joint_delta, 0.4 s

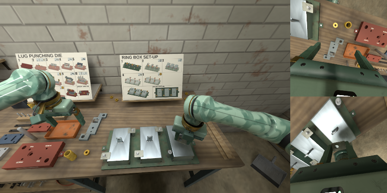R joints 63 47 -67 132 118 -128 -30, 338 -180 136, 0 0 -100, -42 -91 0, 41. L joints 74 65 -64 117 129 -125 94, 407 319 198, -1 1 -100, -1 100 1, 110. Torso joints 375. Base. Camera 138 -4 570, 76 -4 -65, -5 -100 0

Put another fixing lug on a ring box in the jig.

R502421466519507459373461 L500500500500500500500500 B500500500
